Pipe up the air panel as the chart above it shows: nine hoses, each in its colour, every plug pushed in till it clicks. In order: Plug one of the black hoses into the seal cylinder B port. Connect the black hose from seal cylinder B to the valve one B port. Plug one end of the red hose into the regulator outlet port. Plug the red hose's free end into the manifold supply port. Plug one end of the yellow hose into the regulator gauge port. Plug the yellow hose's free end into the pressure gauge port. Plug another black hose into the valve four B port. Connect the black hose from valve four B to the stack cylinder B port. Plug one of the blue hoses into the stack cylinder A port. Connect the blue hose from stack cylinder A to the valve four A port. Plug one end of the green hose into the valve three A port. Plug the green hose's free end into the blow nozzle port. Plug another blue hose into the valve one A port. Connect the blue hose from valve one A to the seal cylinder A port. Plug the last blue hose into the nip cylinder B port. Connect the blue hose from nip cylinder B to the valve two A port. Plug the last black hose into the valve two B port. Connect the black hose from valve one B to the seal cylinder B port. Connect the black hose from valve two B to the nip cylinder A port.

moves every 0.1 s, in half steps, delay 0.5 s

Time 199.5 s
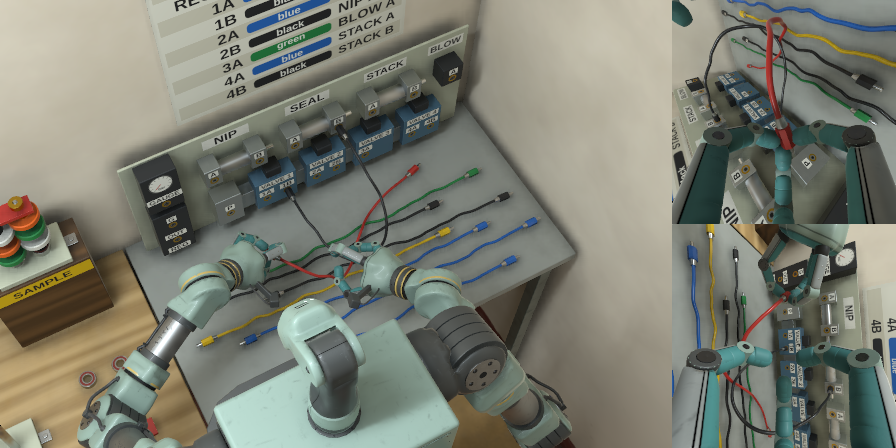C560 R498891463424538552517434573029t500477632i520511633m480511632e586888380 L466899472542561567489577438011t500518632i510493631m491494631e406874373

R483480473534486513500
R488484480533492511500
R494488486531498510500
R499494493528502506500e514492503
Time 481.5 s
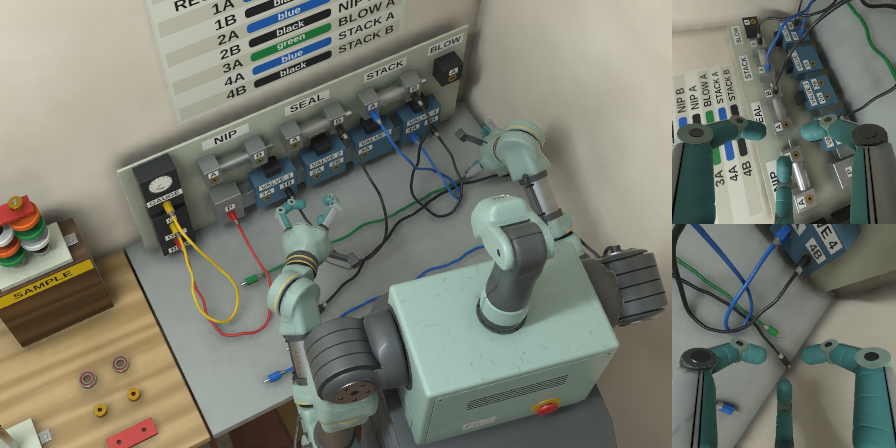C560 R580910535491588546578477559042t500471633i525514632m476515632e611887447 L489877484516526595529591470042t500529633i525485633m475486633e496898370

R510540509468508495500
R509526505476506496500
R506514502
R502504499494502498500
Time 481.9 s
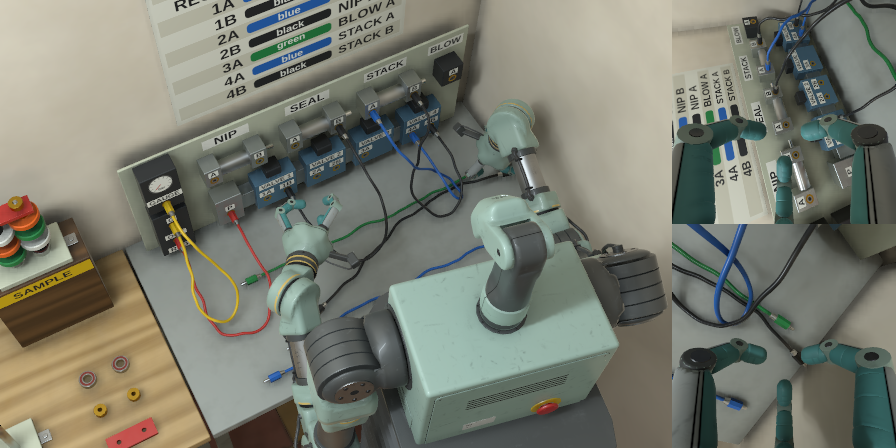C560 R583922537499598521581489557042t500471633i525514632m476515632e604881457 L489877484516526595529591470042t500529633i525485633m475486633e496898370

hold
hold
R501496498
hold
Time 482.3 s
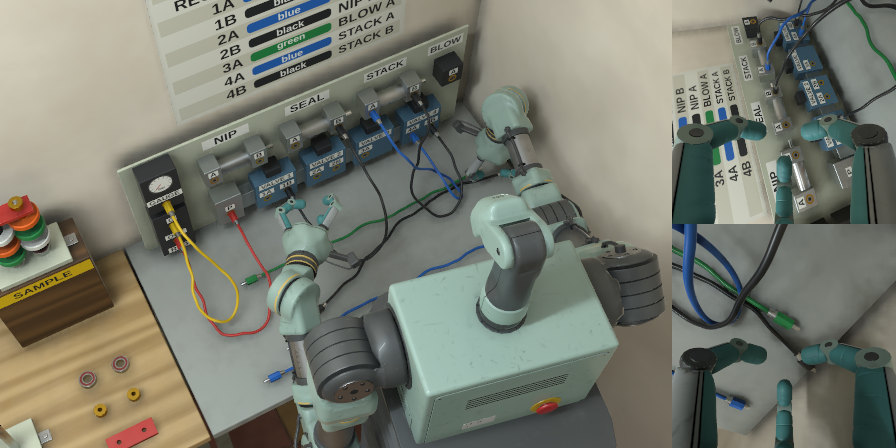C560 R584929539503600503584496555042t500471633i525514632m476515632e600872468 L489877484516526595529591470042t500529633i525485633m475486633e496898370

R501502498t500502499i498499499m501499499
R504510495t500504498i495498498m504497498
R506522493t500502500i499499500m501499500
R509536490t500503499i496498499m504497499
R508542492t500500501i500500501m500500501
R507540491i501500501m499500501
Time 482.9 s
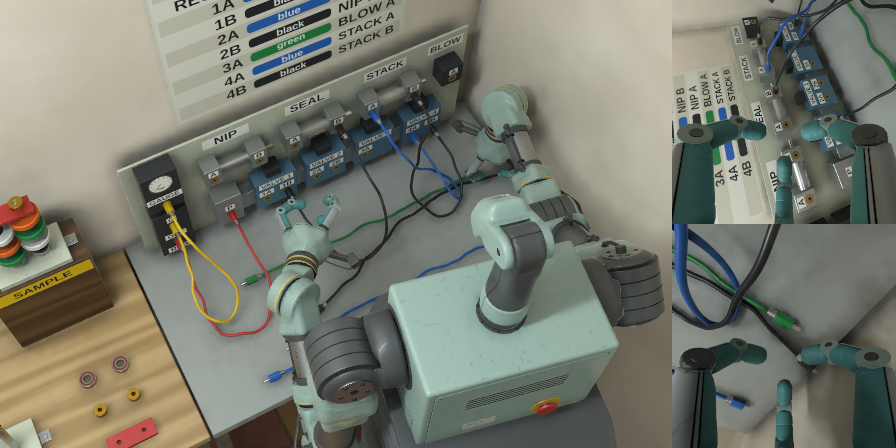C560 R585929539503600502584497554042t500471633i525514632m476515632e600870469 L489877484516526595529591470042t500529633i525485633m475486633e496898370

R504530495t500499501
R503520497
R501512498t500505500i496498500m504498500
hold
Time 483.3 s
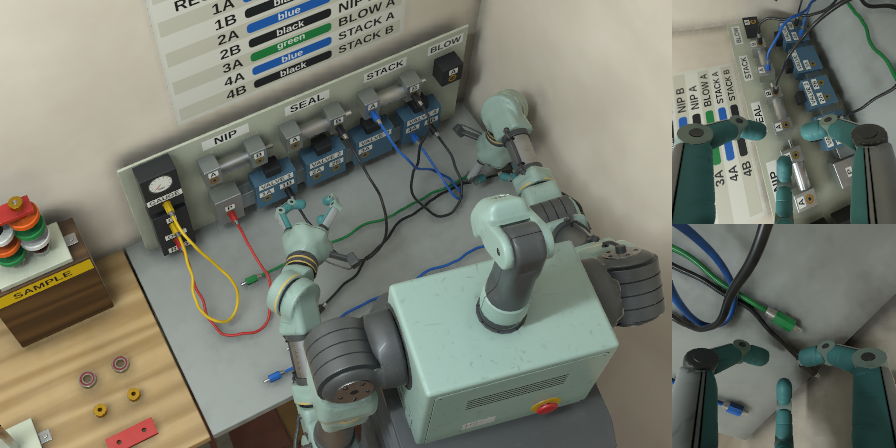C560 R585933538503600502584497554034t500474632i522513631m478513631e601871469 L489877484516526595529591470042t500529633i525485633m475486633e496898370

R498500499t500505500
R497496503t500503500i496498500m504498500
R495496505t500503500i496498500m504498500
R495496505t500503500i496498500m504498500
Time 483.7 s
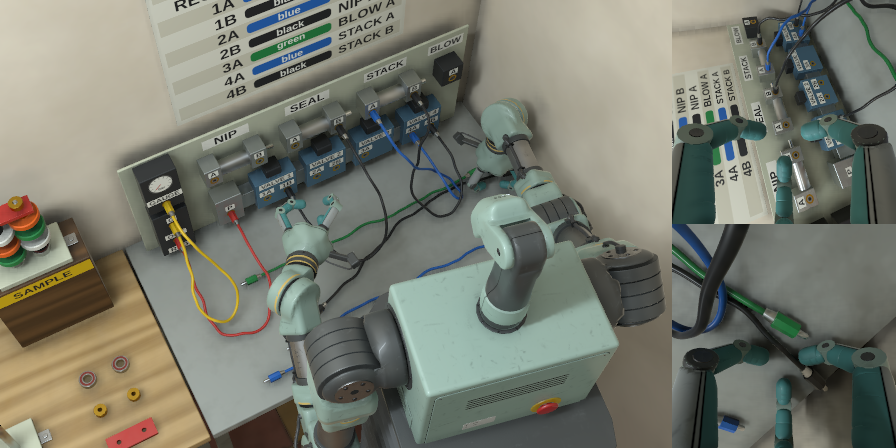C560 R586939538503600502584497554036t500474633i523513632m477513632e601871469 L489877484516526595529591470042t500529633i525485633m475486633e496898370

R495496503t500503500i496498500m504498500
R497496503t500504500i496498500m504497500
Rt500504500i496498500m504497500
Rt500504500i496498500m504497500
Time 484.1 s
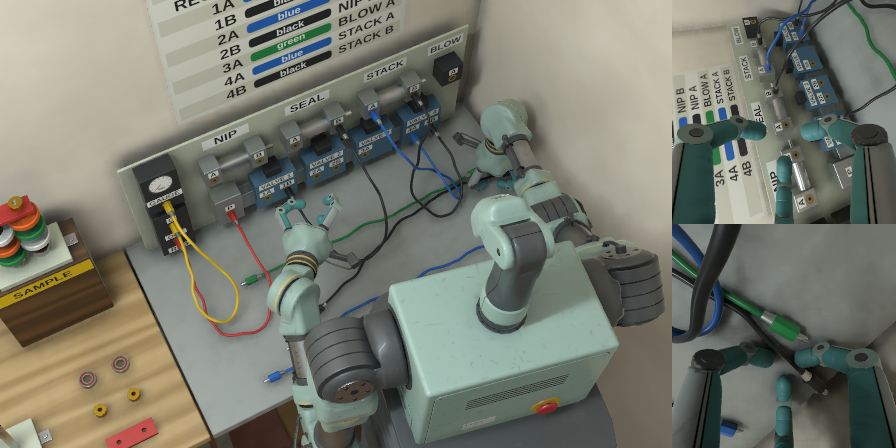C560 R586940538503600502584497554025t500480633i518510632m482510632e601870469 L489877484516526595529591470042t500529633i525485633m475486633e496898370

R502494494t500505500i496497500m504498500
R505492491t500505500i496497500m504498500
R508488479500498500500t500505499i495496499m504498500
R515486469500496500500t500506499i495496499m505497500
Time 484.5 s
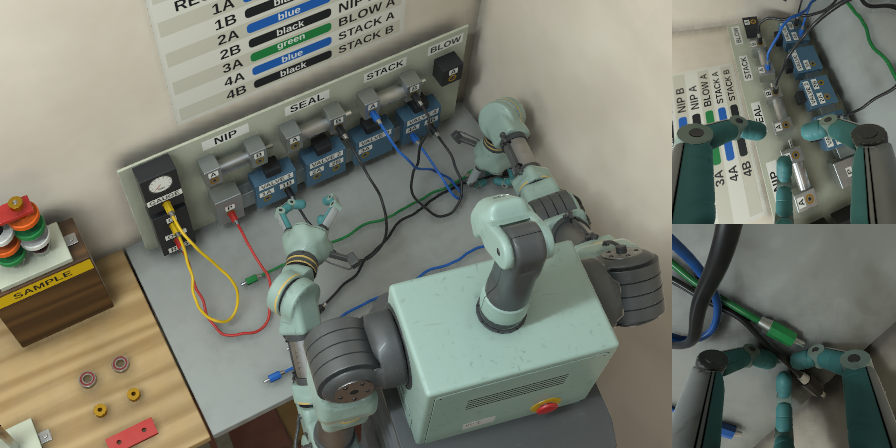C560 R585940539503600502584497554017t500483633i514508632m486508632e600869471 L489877484516526595529591470042t500529633i525485633m475486633e496898370

R522486452500488500500t500504499i498498499m506497499e529544456
R528488437500478500500t500502498i497498498m502499498
R533490424500470500500t500505497i493496495m506497495
R534492416500466500500t500507495i489494492m509495493
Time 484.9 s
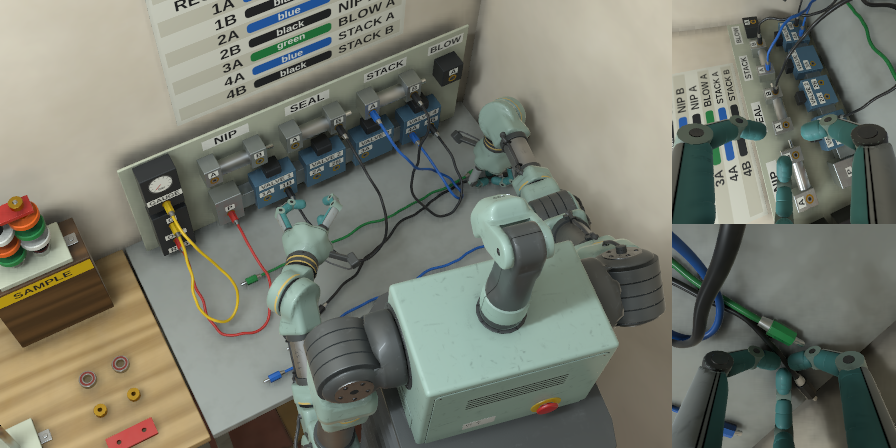C560 R585939539503600502584497554009t500488634i511507634m490506633e600869471 L489877484516526595529591470042t500529633i525485633m475486633e496898370

R532494422500468500500t500508495i487493491m511494492
R526496437500472500500
R518496457498480499500t500504496i490495492m509496493
Rt500495498i500501496m499502496
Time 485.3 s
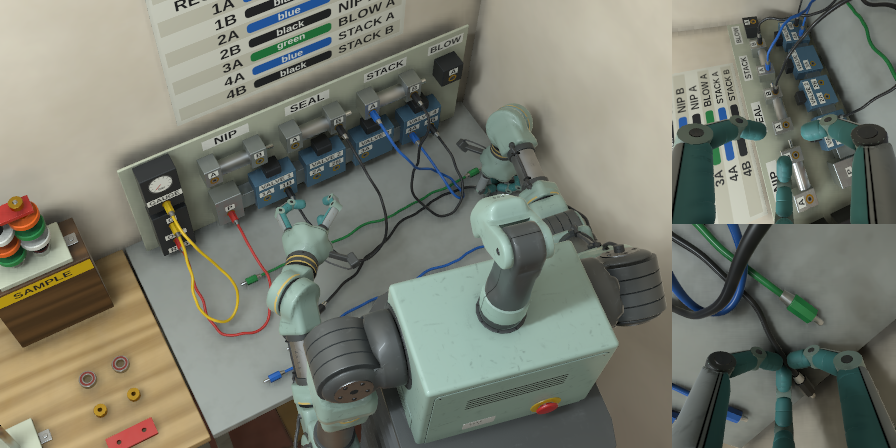C560 R588938534503600502581497558006t500489634i512506635m491505635e604875464 L489877484516526595529591470042t500529633i525485633m475486633e496898370

Rt500484500i510507498m488508498
R499498496t500481501i514509499m484511500
Rt500483501i515509500m483511501
Rt500492500i508505500m491505501
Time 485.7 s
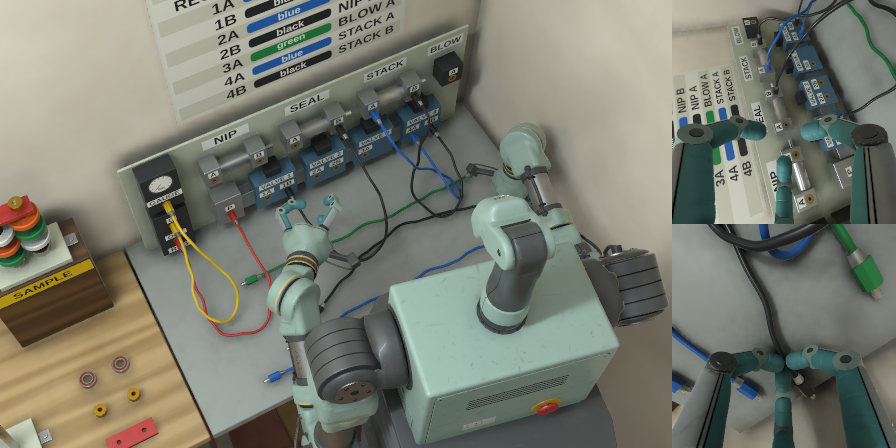C560 R593937520502600503568496573004t500491633i511505634m491504634e610884452 L490877484516526595529591470042t500529633i525485633m475486633e496898370

Rt500498500i503502500m497502500
hold
hold
hold
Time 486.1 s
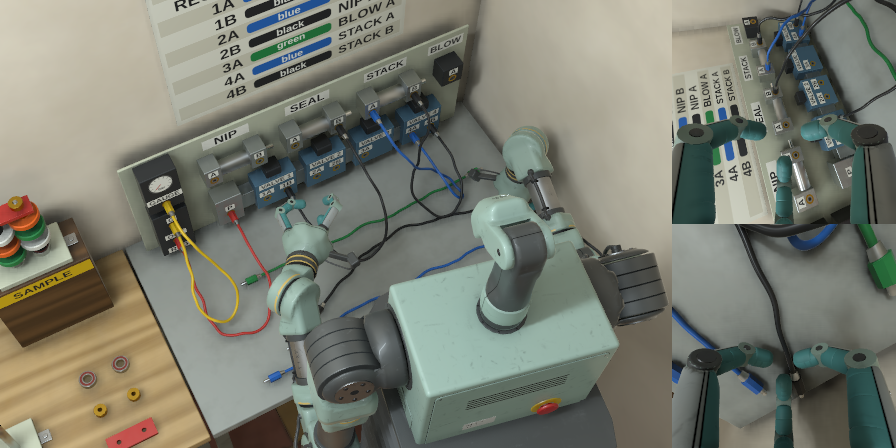C560 R594937519502600502566497575031t500475633i520511632m480511632e611885450 L489877484516526595529591470042t500529633i525485633m475486633e496898370

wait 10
R500492500
R499482502
R492472512502498501500
R482462526504496501500
R469462545506490502500
R457466565510482501500
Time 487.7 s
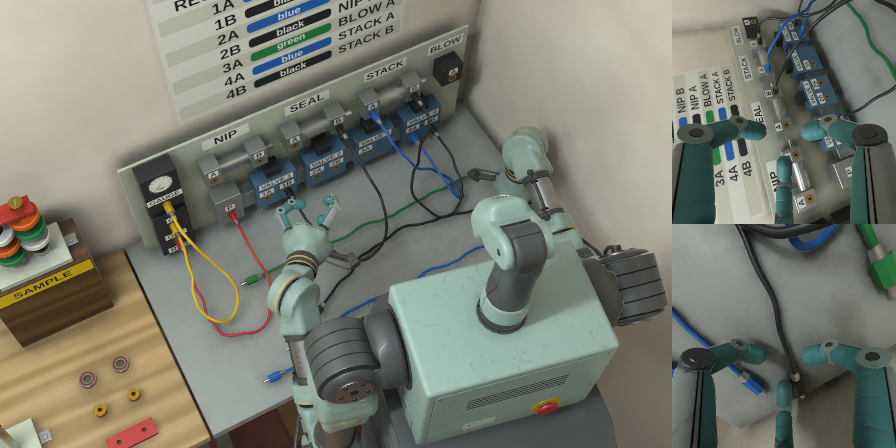C560 R594937519502600502566497575042t500471633i525515632m475515632e611886450 L490877484516526595529591470042t500529633i525485633m475486633e496898370

R448474577512478501500
R444480584514474502500
R447482579512476501500
R455484566510480503500
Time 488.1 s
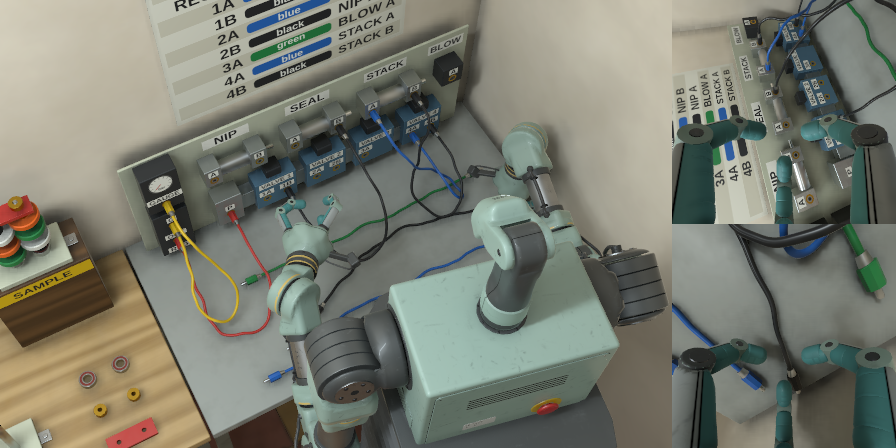C560 R593934520502600503565497576042t500471633i525515632m475515632e610885451 L490877484516526595529591470042t500529633i525485633m475486633e496898370

R469488545508486502500
hold
R494494507
hold
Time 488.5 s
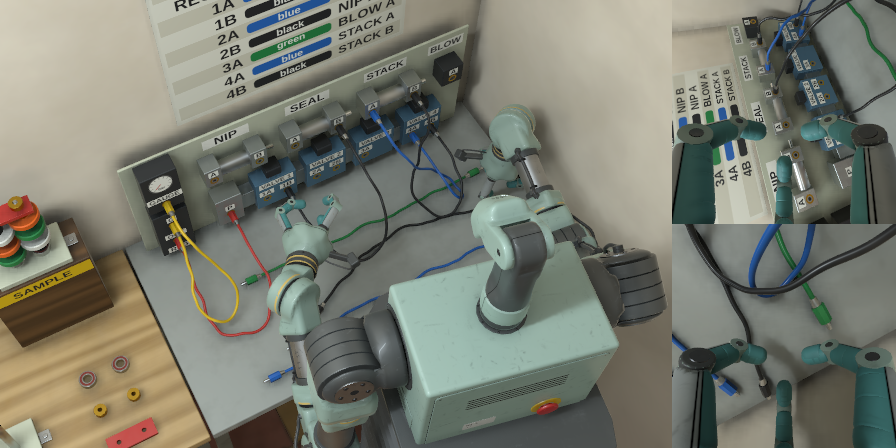C560 R585930532501600508557493582042t500471633i525515632m475515632e607879460 L489877484516526595529591470042t500529633i525485633m475486633e496898370

hold
hold
R500508500
R498518501500502500500
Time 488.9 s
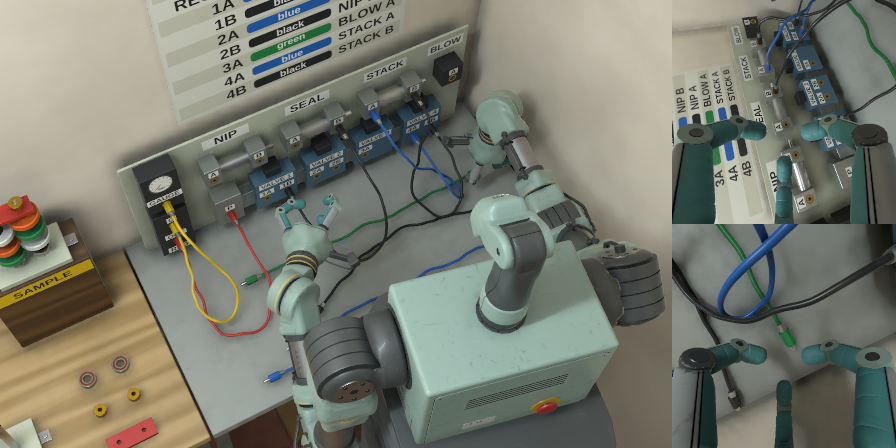C560 R579928541499599513549490587042t500471633i525515632m475515632e604872467 L489877484516526595529591470042t500529633i525485633m475486633e496898370

R497534503
R495542505502504501500
R495544503
R498538501
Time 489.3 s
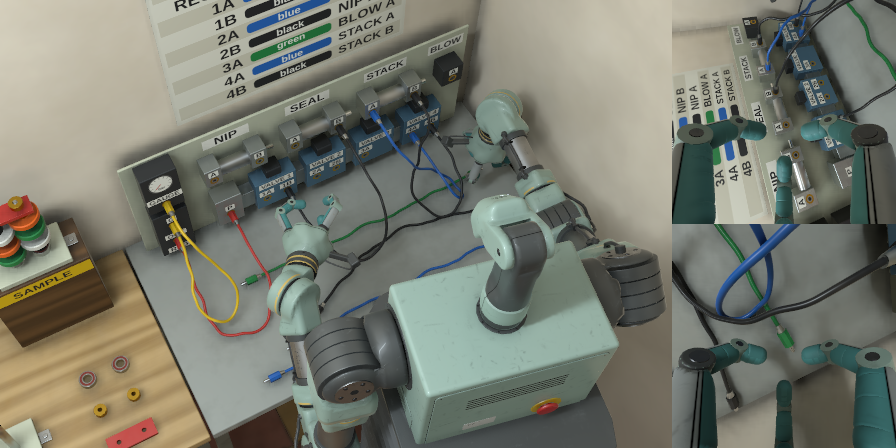C560 R579928542499599513549489587042t500471633i525515632m475515632e604872467 L490877484516526595529591470042t500529633i525485633m475486633e496898370

R498528499
R498518499500500500500t500506500i497498501m503498501
Rt500514500i490494501m510494501
R498502499i490494500m510494500
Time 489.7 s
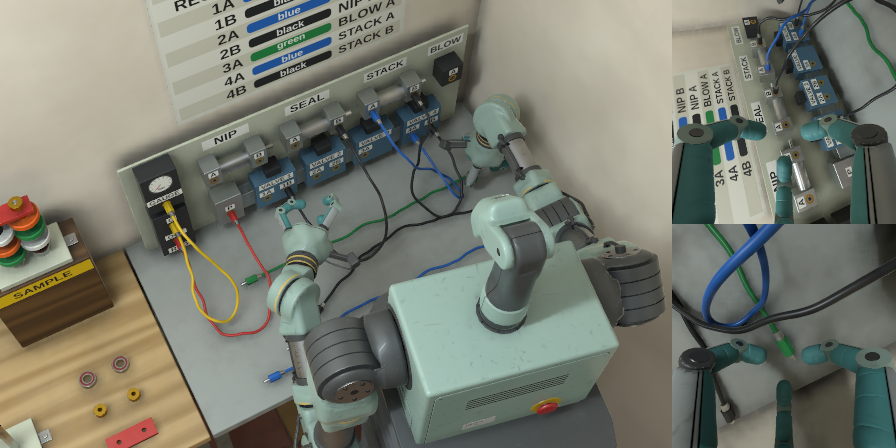C560 R579934543499599513550489586042t500471633i525515632m475515632e603872468 L489877484516526595529591470042t500529633i525485633m475486633e496898370

R498500501t500510500i489494500m511494500
R497500503t500508499i490495499m510494499
R497500503t500498498i496497497m503498497
R497502503t500505495i489492492m509495493
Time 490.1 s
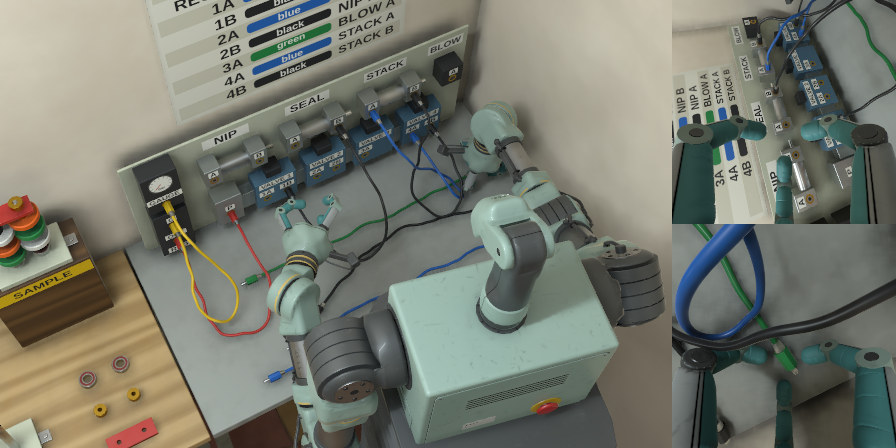C560 R578939543499599513550489586041t500472633i525514632m475514632e602871469 L489877484516526595529591470042t500529633i525485633m475486633e496898370

R497502503t500509493i484489488m513493490
R497500503i485490490
hold
hold
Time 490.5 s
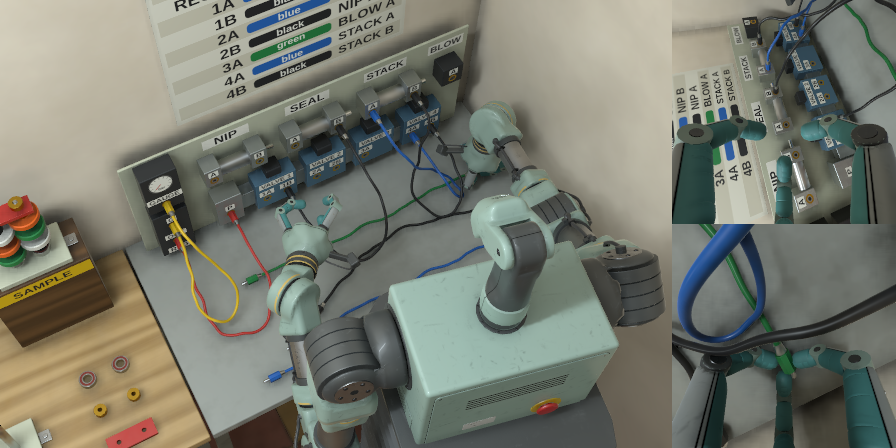C560 R578939544499599513550489586015t500485634i515510634m488507633e601870470 L489877484516526595529591470042t500529633i525485633m475486633e496898370

hold
hold
hold
R499498496
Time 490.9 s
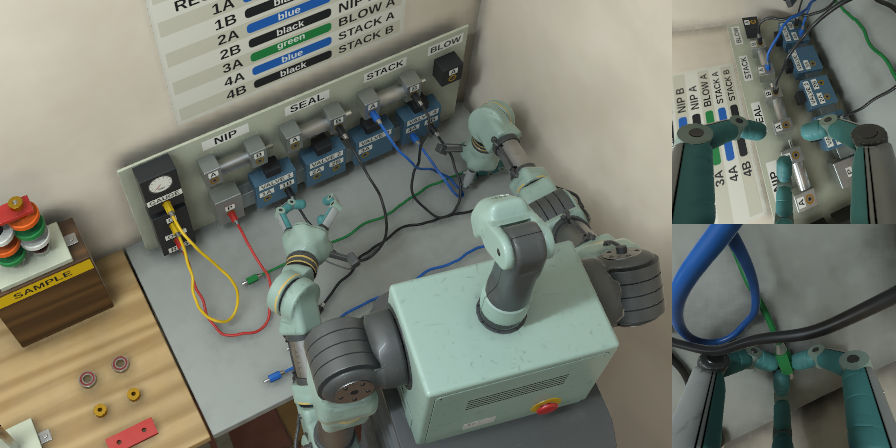C560 R577940545499599513550489586012t500486631i514509633m489503630e600869471 L489877484516526595529591470042t500529633i525485633m475486633e496898370

R503492490
R507486481
R518476464496502499500t500507496i487492492m509498495e528528474
R530466444495504496500t500505497i489493493m507499496
R541462426491504495500
R548458416489504495500t500506497m508499496 Lt500495500i496502500m504502500
R545448421494500500500t500507496i487492491m509498495 L499494496502500501500i495503500m505502500
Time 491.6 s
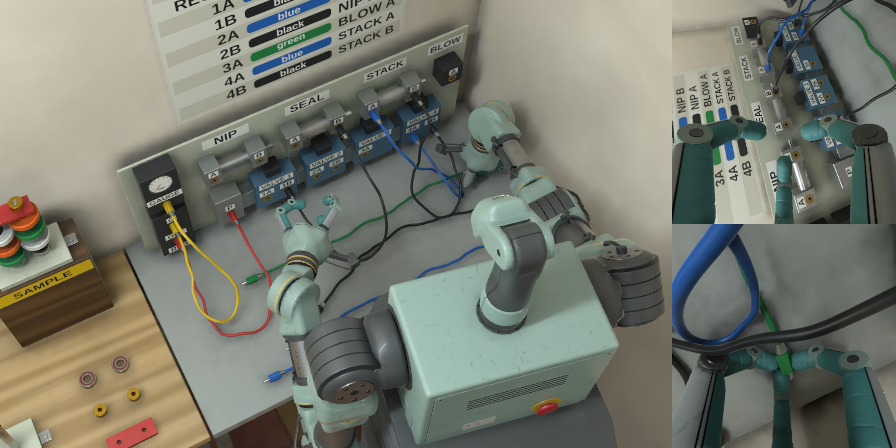C560 R577940545499599513550489586012t500486631i514509633m489503630e600869471 L489877484516526595529591470042t500529633i525485633m475486633e496898370

R536434431503496505500t500508495i486491490m511498494 L497488495506502502500t500495500m505502500
R525416447517488513500i485490489m511497493 L494478490512502503500t500500499i498501499m502501499
R517400459528482520500 L491468487515502504500t500497498i494503497m506503497
R513388466535478524500m511498494 L488462482519502507500t500501499i498501499m502501499
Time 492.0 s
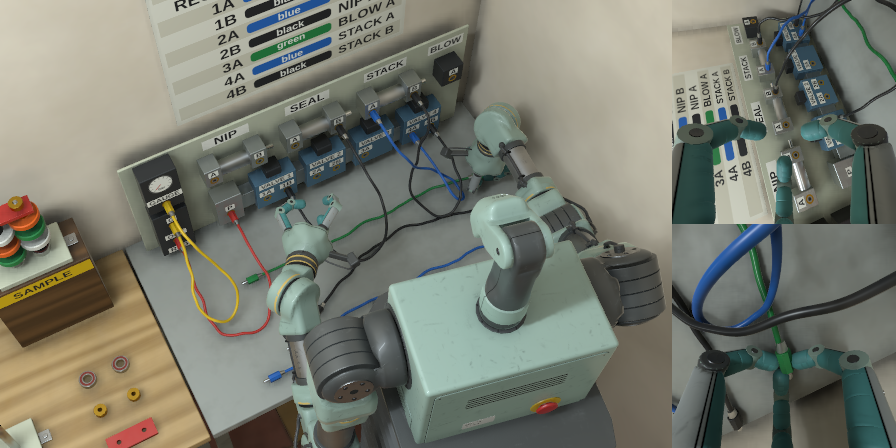C560 R581936538500599511551490585012t500486632i514509633m489502630e605875465 L489877484516526595529591470042t500529633i525485633m475486633e496898370

R510384470536476527500 L486458482523502508500t500497498i494504497m506504497
R509386469538476527500 L485456479525504509500t500500501i499501500m500501500
R508386471536476527500 L484456481525504509500i502499502m498499502e473492476
R506388472537476525500 L484456481523504508500t500501502
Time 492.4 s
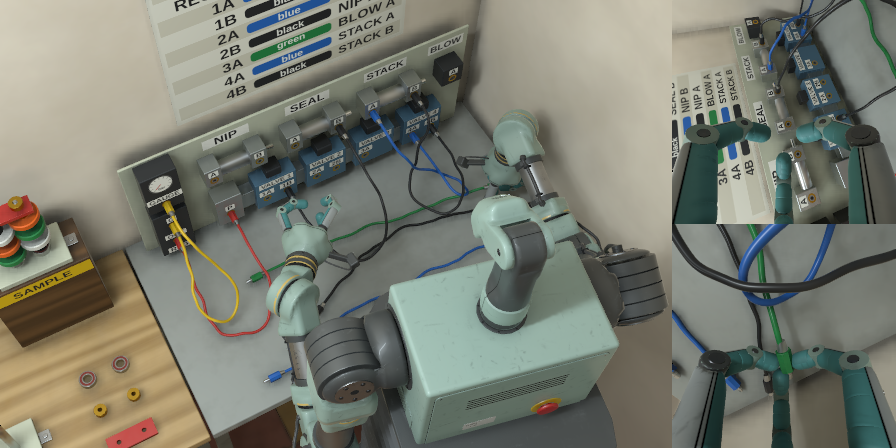C560 R587927526498599511550491586011t500486632i514509633m490502630e610883454 L489876484516524596528592472031t500523633i521488633m479488633e495898369

R498392477535474524500 L486458484521502508500
R478404483526470520500 L490466485517502507500
R451416491517466513500 L492476490513502506500
R416432502505460504500 L496486493
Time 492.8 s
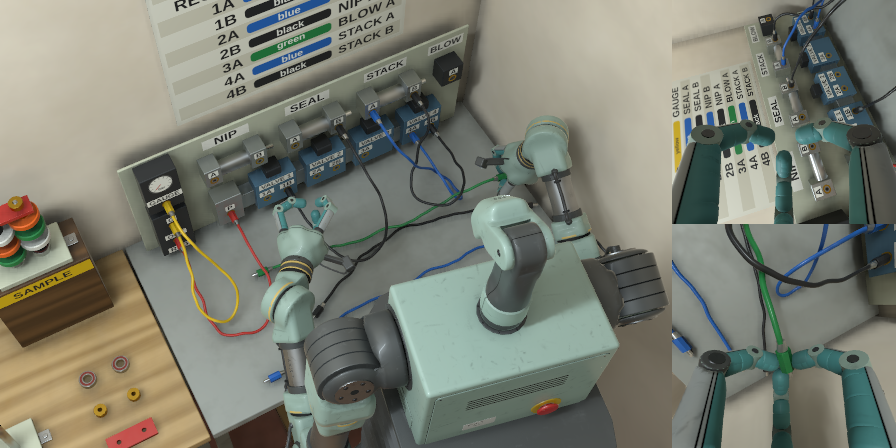C560 R588909522482594529541480589011t500486632i514509633m490502630e618887446 L487870481517514598524595482023t500522631i516491630m484491630e492897365

R390446509495456495500t500505496i489493493m507500496e474452594
R377456516490454491500e456442606 L499496498
R379462516489456489500e443440601
R401468512490464491500e449448581
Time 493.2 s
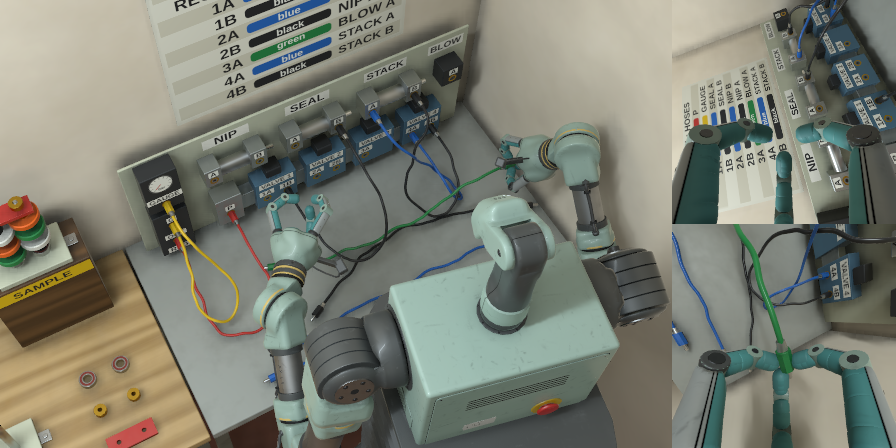C560 R588892518465583543532468589011t500486632i514509633m490502630e626887442 L485863479518503598520598493029t500523633i519489633m481489633e488896361

R428476507491474493500
R458484501495486496500
hold
hold
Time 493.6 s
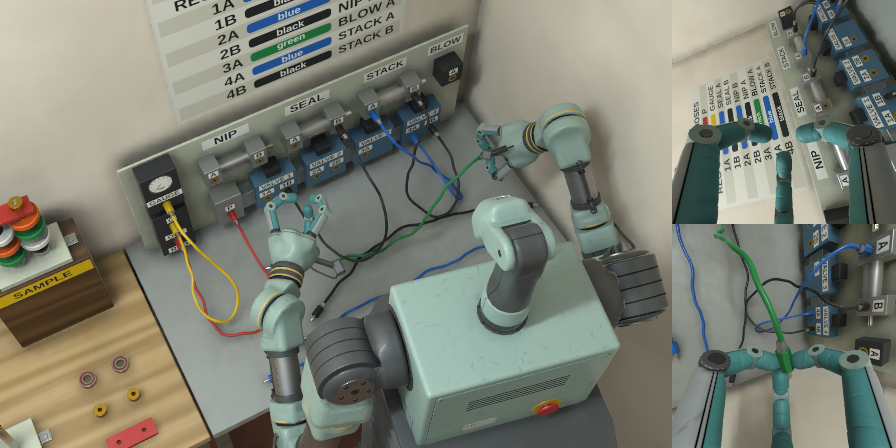C560 R572882519456583534511467594012t500486632i514509633m490502630e624881454 L485862478519500598518598496029t500523633i519489633m481489633e486895360

hold
hold
R500498500
R496498499 B500500499
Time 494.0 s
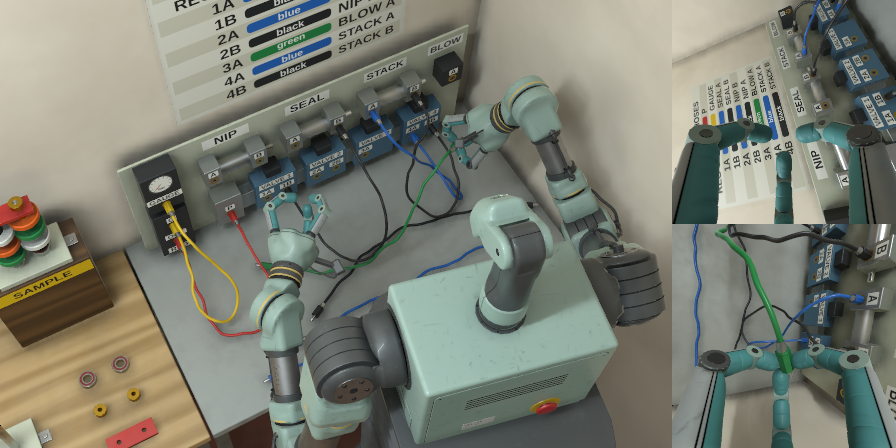C560 R559879521456587522493472596012t500486632i514509633m490502630e617873466 L484861478519500598518598496029t500523633i519489633m481489633e486895360

R492498500500498500500 B500499497
R486496498 B499498494
R480496499500496500500 B498498492
R473496499500494500500 B498497490
R463496499e460498504 B498496488
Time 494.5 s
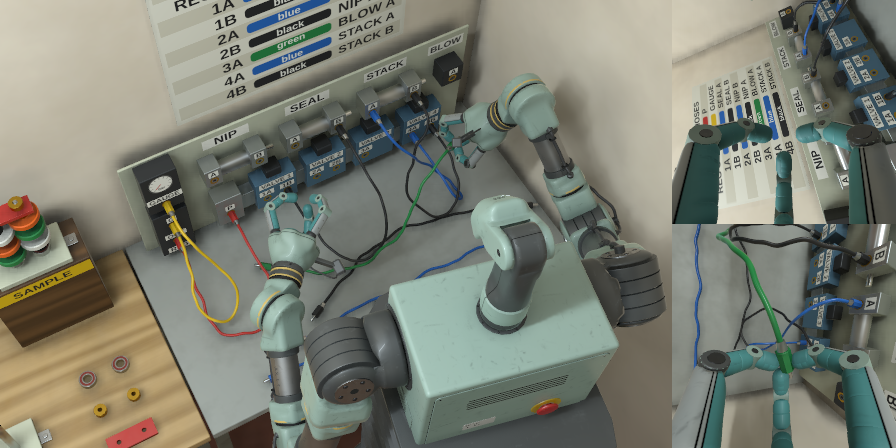C560 R558878521455587522493472596012t500486632i514509633m490502630e616873466 L485861478519500598518598496029t500523633i519489633m481489633e486895360

R454498501500492500500 B498496486
R450498502500492500500 B497496484
R444498501502492500500 B497495482
R439496499502490500500 B497494480
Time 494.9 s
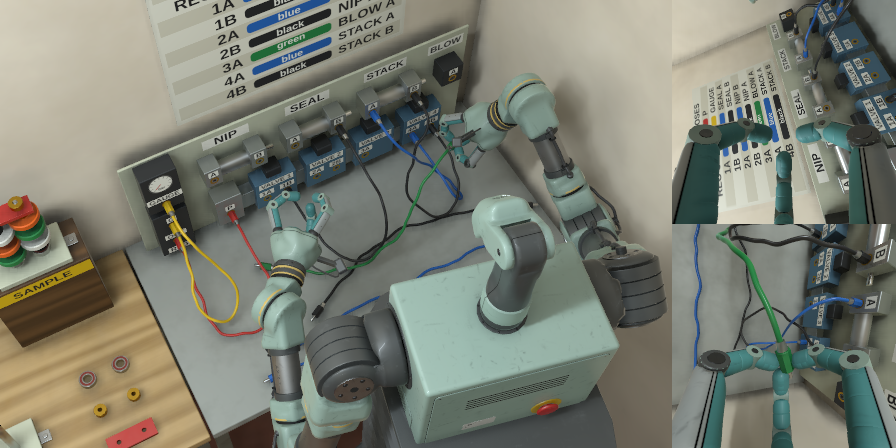C560 R558879521456587522493472596012t500486632i514509633m490502630e617873466 L486861479520500598518598496029t500523633i519489633m481489633e486895361

R435496499502490500500e439494508 B497494479
R433496501500488500500e435492510 B497493478
R427496501500488502500m508501496e431490510 B496493477
R423496502500488502500e434488509 B496493475
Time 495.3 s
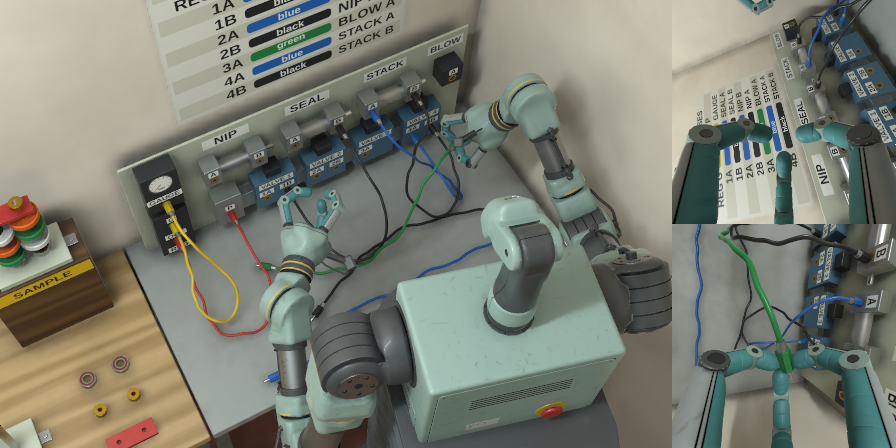C560 R559879521456587521493473596012t500486632i514509633m490502630e615872464 L492861481524500597518598495029t500523633i519489633m481489633e487895363

R421496501500488500500e434484509 B496493474
R417496501500488500500e434482510 B496492474
R417498501500488500500e434480511 B495492474
R419498503500488500500e437480510 B495493474
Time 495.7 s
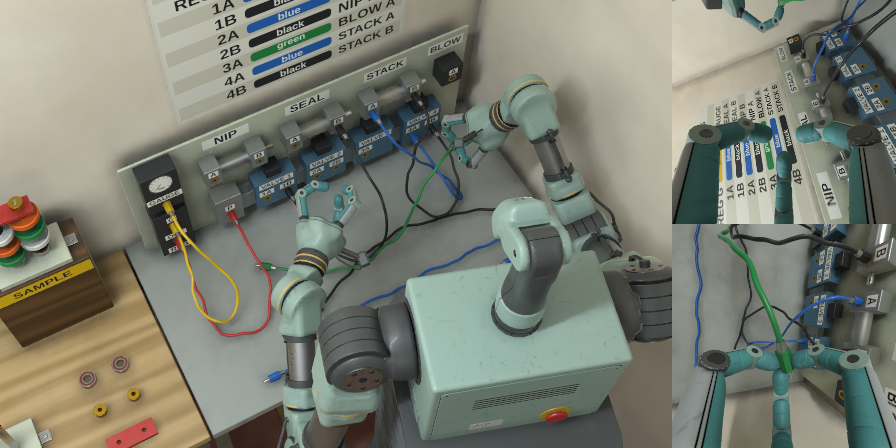C560 R559879521456587522493472596012t500486632i514509633m490502630e614871462 L500861484529500596518598494029t500523633i519489633m481489633e489895366

R420496500502488500500e439480510 B496493474
R418496499502488500500e441478511 B496493474
R418496501502486500500e444476510 B496492475
R422496503500488502500 B496493476
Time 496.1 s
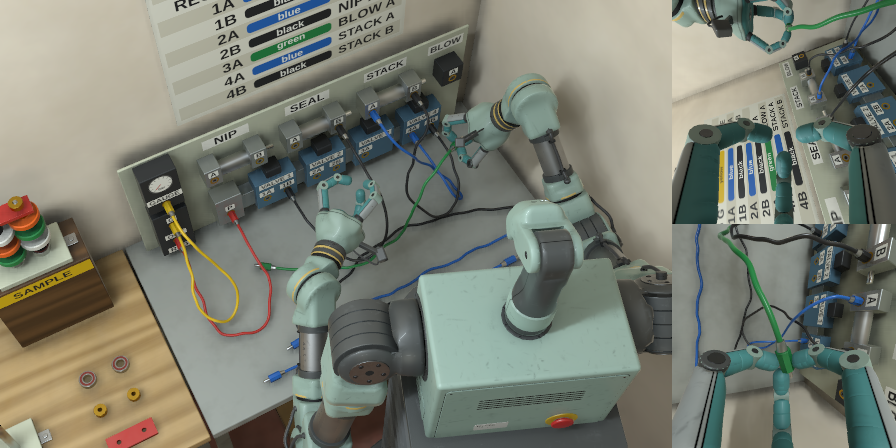C560 R559878521456587522493472596012t500486632i515509634m490502630e613869459 L511861487536500593517598493029t500523633i519489633m481489633e492895370

R426496500500488502500 B496493477
R430496501500490500500 B496494477
R432496500500490500500 B497494479
R438496501500490500500 B497494480
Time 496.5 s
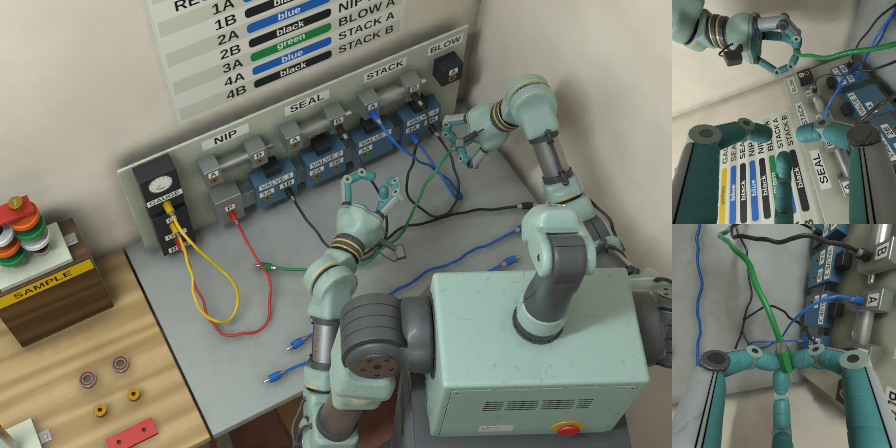C560 R559879521456587522493472596012t500486632i515509634m490502630e612866456 L522861489542500591517598492029t500523633i519489633m481489633e494895374

R442496502500490500500 B497495482
R450496500500492500500i488493492 B497495484
R456496498502492502500 B498496486
R462496498 B498496488
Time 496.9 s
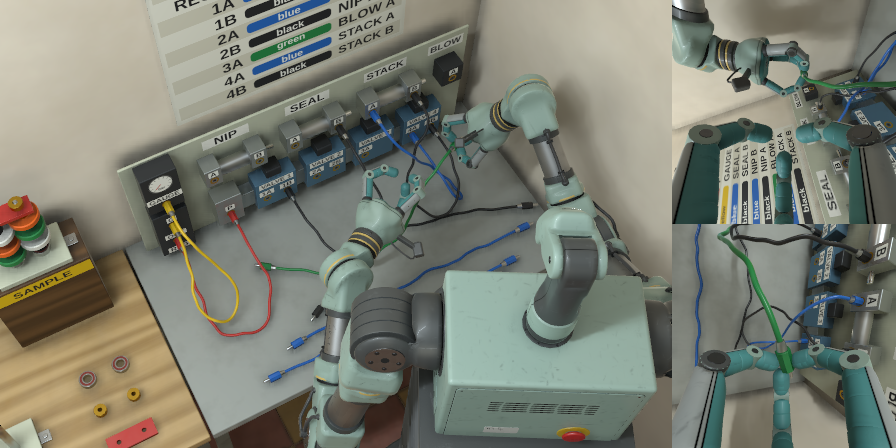C560 R559879521455587522493472596012t500486632i515509634m490502630e612862453 L532861490548500588516598491029t500523633i519489633m481489633e497895377

R470496499502494502500 B499497490
R476496499500496500500 B499498493
R484496498 B499499495
R490498497
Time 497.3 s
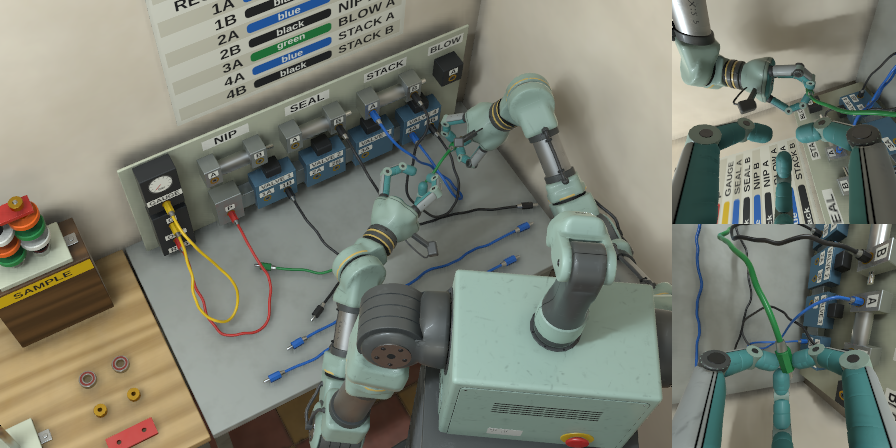C560 R559879521456587522493473596012t500486632i515509634m490502630e612858451 L540861491552500585516598490029t500523633i519489633m481489633e499895380

hold
hold
hold
hold
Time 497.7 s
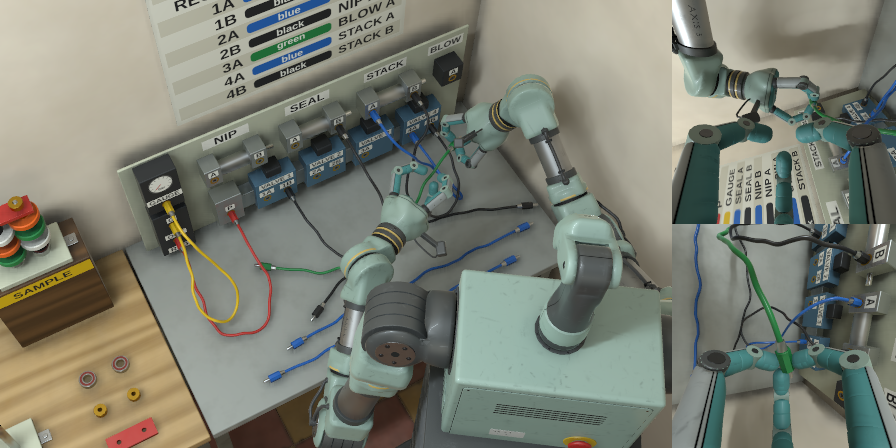C560 R559878521455587522493472596012t500486632i514509634m490502630e613856450 L545861491555500583515598490029t500523633i519489633m481489633e501895381

R502496498499500496500
R501496496499498492500t500506496i487493491e504482514
R499494496496496484500e507464523
R502494498495494476500e508450531
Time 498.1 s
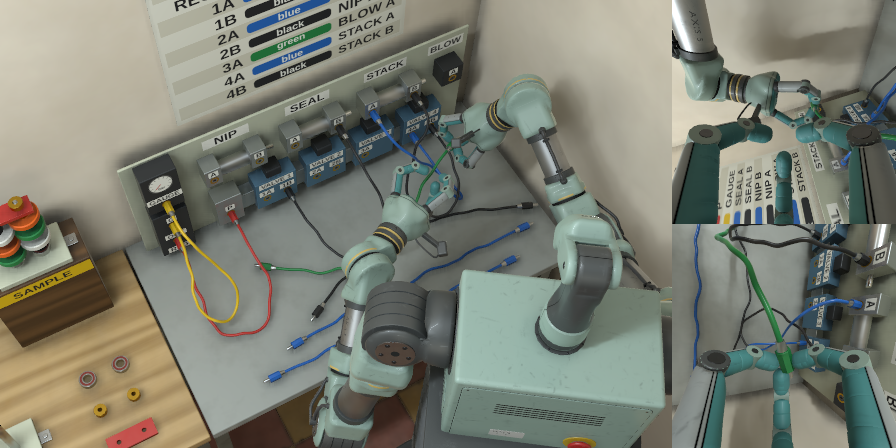C560 R557879521455587522492472596012t500486632i514509634m490502630e612856450 L545861491556500583515598489029t500523633i519489633m481489633e501895381

R502494498494494473500e502440534
R504494497494494471500
R502494498495494476500
R502494498496496482500
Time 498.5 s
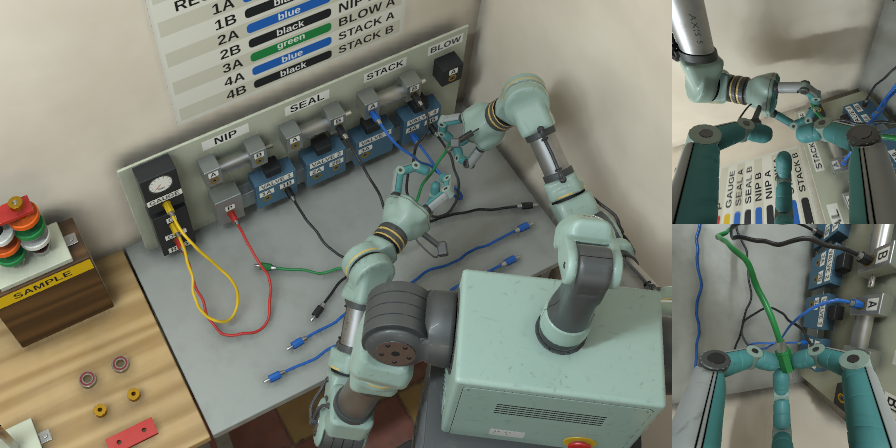C560 R557879521457588521491473596011t500486632i514509633m490502630e612855450 L546861491556500583515598489029t500523633i519489633m481489633e501895381

hold
hold
R503496496500500498500
hold
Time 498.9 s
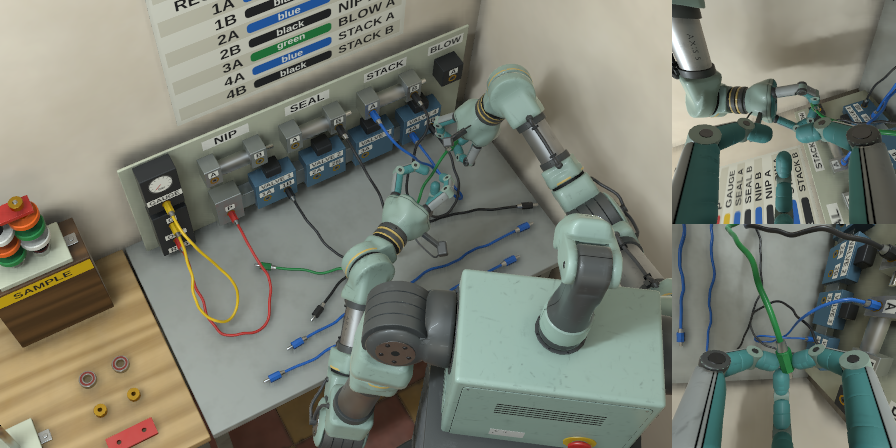C560 R558878521470594517484478596011t500486632i514509633m490502630e613847455 L545861491556500583515598490029t500523633i519489633m481489633e501895381

hold
hold
hold
hold
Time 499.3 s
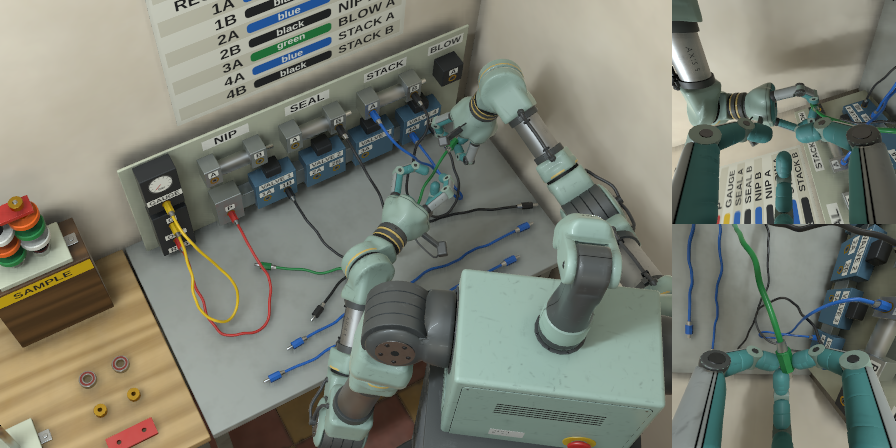C560 R558878521476596515482480596011t500486632i514509633m490502630e610843456 L545861491556500583515598489029t500523633i519489633m481489633e501895381

R503496496
hold
hold
R503496496
R503496496
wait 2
L503504504495500495500
L506514511491500489500
L507528523483500478500
L511540535478500471500
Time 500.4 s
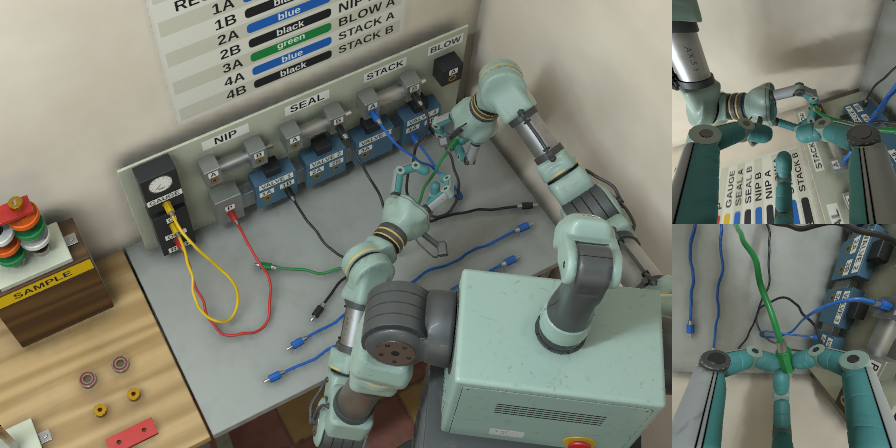C560 R558878521476596515482480596011t500486632i514509633m490502630e610843456 L545861491556500583515598489029t500523633i519489633m481489633e501895381

L514548543473500463500
L514552547471500461500
L517548554473500465500e532508544
L520542560478500473500e531508554
L525528567e533506566
